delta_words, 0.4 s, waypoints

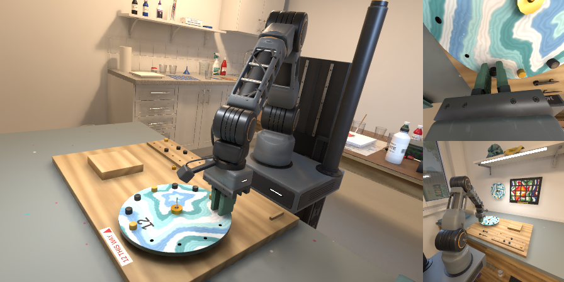R 66 330 511, 0 100 0, -65 0 76, 14. Base. Camera 393, 4 33 94, 99 -12 0

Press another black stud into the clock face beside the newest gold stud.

R down 3 open 12 B500500500
